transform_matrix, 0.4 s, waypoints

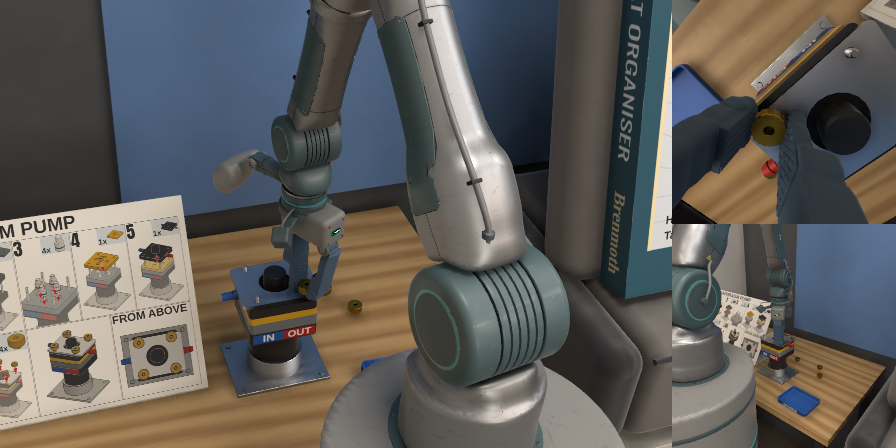R 437 90 182, 0 0 -100, 83 56 0, 22. Base. Camera -619 366 1086, 77 -24 -59, -26 -96 5
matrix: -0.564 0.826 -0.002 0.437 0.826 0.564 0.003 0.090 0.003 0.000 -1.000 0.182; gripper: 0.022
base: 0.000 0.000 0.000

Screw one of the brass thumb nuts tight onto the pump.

matrix: 0.230 0.973 0.001 0.438 0.973 -0.230 0.004 0.081 0.004 0.000 -1.000 0.182; gripper: 0.012
